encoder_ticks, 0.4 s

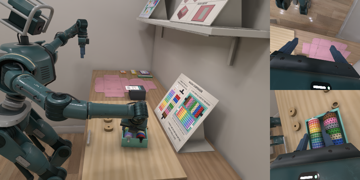R joints 78 48 -83 55 -56 85 -74, 552 -299 67, -7 63 -77, 97 -15 -21, 47. L joints 138 78 -99 123 -59 115 -129, 288 331 293, 0 0 -100, 0 100 0, 110. Torso joints 329. Base. Camera 414 -1104 581, 17 92 -36, 99 -16 7
2937,2593,1104,2672,1412,3016,1207,47,3615,2938,923,3451,1372,3361,585,110,329,0,0,2048

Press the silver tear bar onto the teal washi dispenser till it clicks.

2973,2623,1108,2733,1402,3033,1253,32,3616,2937,924,3452,1373,3361,586,110,329,0,0,2048
